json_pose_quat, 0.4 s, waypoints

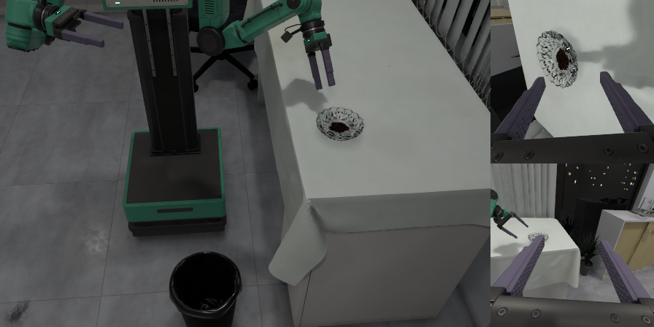R 380 -65 1066, 38 92 -7, 93 -37 4, 80. L 301 489 839, 64 19 -74, -73 -17 -67, 80. Camera 1370 165 1631, -69 6 -72, 8 100 1
{"right": {"position": [0.380, -0.065, 1.066], "rotation": [0.370, -0.599, -0.420, -0.572], "gripper": 0.080}, "left": {"position": [0.301, 0.489, 0.839], "rotation": [0.291, -0.735, 0.576, -0.208], "gripper": 0.080}}

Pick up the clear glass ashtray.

{"right": {"position": [0.379, -0.065, 1.066], "rotation": [0.369, -0.599, -0.420, -0.573]}, "left": {"position": [0.301, 0.486, 0.835], "rotation": [0.282, -0.743, 0.568, -0.216]}}
